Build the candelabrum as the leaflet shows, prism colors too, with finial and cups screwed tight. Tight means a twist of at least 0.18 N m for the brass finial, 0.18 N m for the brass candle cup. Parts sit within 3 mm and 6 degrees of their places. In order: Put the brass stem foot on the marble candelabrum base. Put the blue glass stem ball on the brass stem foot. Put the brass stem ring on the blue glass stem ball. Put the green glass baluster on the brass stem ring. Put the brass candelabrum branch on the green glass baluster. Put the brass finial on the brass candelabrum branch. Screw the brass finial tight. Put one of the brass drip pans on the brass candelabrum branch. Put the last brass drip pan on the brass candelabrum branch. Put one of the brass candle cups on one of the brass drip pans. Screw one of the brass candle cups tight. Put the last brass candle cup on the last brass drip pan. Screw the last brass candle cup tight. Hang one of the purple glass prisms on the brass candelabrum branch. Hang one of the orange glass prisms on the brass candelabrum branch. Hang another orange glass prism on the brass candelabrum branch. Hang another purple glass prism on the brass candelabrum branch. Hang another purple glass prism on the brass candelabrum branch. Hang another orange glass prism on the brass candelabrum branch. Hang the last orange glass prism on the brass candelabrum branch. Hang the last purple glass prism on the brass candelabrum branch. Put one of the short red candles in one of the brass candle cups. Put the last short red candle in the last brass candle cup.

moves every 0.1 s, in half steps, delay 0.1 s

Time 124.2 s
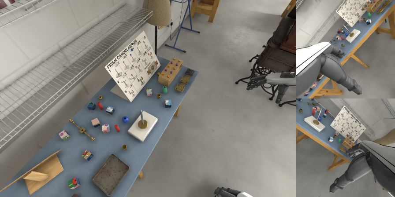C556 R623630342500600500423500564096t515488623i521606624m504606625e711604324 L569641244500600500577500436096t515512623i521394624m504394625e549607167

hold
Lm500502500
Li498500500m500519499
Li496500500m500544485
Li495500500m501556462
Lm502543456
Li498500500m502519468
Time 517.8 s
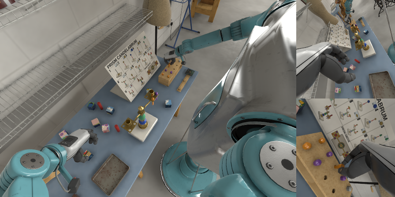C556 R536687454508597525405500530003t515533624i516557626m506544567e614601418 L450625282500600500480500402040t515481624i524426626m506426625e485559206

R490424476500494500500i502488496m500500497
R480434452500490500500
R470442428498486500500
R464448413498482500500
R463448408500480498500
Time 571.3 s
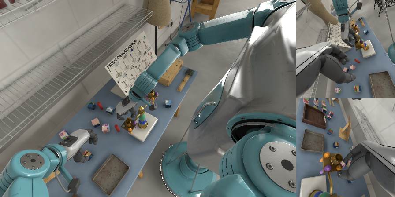C556 R475652327500600500405501470017t515524625i515569625m506542572e545591389 L450625282500600500480500402040t515481624i524426626m506426625e485559206

R493486598504512501500
R494496608504514501500e527482555
R497502611506514501500
R506508609506512501500
R512512608506512501500
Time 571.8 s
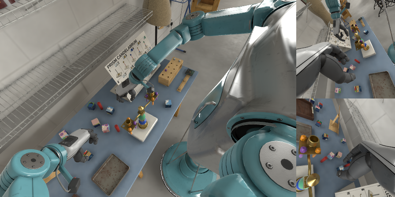C556 R473649351500600504402501480017t515524625i515570625m506543574e551587402 L450625282500600500480500402040t515481624i524426626m506426625e485559206

R520518607506514501500
R527522604506514501500e548496543
R534526601506514499500e548496539
R538530600508516499500e551500535
R542534596508516499500e554508531
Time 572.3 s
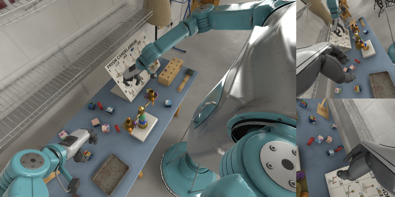C556 R479653379500600509400501492017t515524625i515570625m506543574e563586414 L450625282500600500480500402040t515481624i524426626m506426625e485558206

R547534595506514501500e555504532
R549534594506514501500
R552534590506514499500
R554534586506514499500
R561534585506514499500
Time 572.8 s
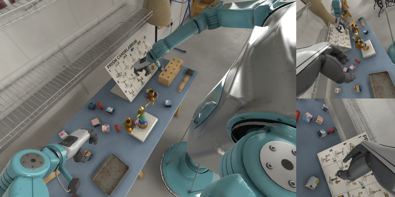C556 R491662404501599515400500506017t515524625i515570625m506543574e577587421 L450625282500600500480500402040t515481624i524426626m506426625e485559206

R565532584506514499500
R569530581506514499500e556496516
R574530575506514499500e557494514
R579530570506514499500e559496512
R584530565506514499500e561498508
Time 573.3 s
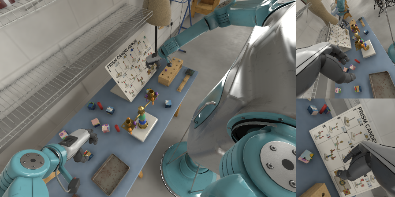C556 R508670426504598520402500518017t515524625i515570625m506543574e592587426 L450625282500600500480500402040t515481624i524426626m506426625e485558206

R585530561506514499500
R582530556506512499500
R567534546504510499500
R542540529502506498500
R520534514
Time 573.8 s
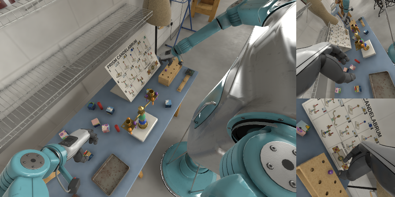C556 R529678442507597524404500529017t515524625i515570625m506543574e607587427 L450625282500600500480500402040t515481624i524426626m506426625e485559206

hold
hold
R500500500
hold
R498504500
R492524499
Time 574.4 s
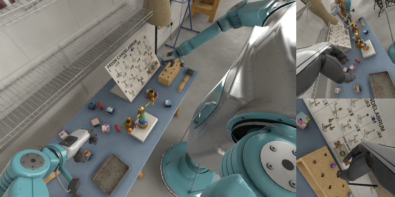C556 R532683444508597525405500530017t515524625i515570625m506543574e607589426 L450625282500600500480500402040t515481624i524426626m506426625e485559206

R488544500
R491552503
R497546506
R499528504
R500510502
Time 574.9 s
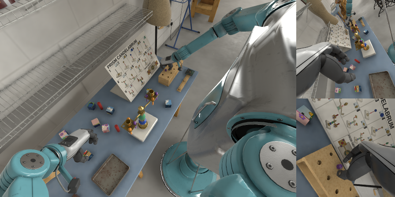C556 R530693444508597524405501530017t515524625i515570625m506543574e602596422 L450625282500600500480500402040t515481624i524426626m506426625e485559206

hold
hold
hold
Rt500506500i500496500
hold
Ri500496500
